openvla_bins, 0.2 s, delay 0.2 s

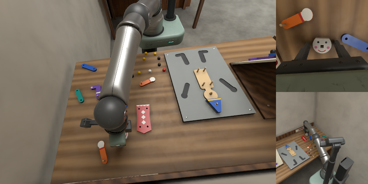R -68 164 493, -1 51 86, -10 -85 51, 70. Camera 517, -9 -50 -86

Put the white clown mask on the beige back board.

128 128 128 128 128 128 70
